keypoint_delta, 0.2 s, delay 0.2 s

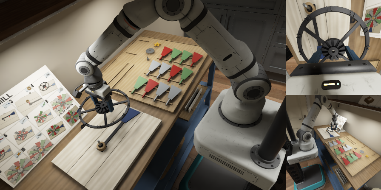R -256 629 597, 0 100 0, -84 0 54, 79. Base. Camera 744, -9 70 71, 99 13 0

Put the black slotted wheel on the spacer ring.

R493501398492500504509499495
